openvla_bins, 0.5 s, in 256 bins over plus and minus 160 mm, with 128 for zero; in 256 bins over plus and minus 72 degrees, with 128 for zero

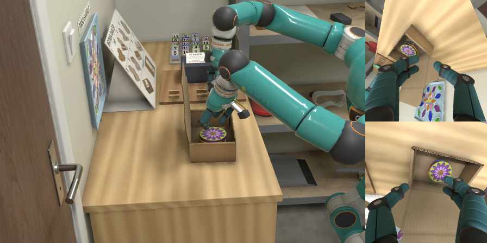R 101 -91 1508, -10 90 43, 24 44 -86, 71, tips 0 -45 146, 12 43 147, -12 43 147. L 82 -2 1284, -15 53 83, -73 51 -45, 29, tips 0 24 145, 12 -22 147, -12 -22 146. Base. Camera 801, -4 -88 -48

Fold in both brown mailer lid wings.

96 64 159 120 57 103 79 128 140 128 128 120 128 128 120 128 94 112 128 110 170 167 58 128 128 128 128 128 128 128 128 128 128 128 128
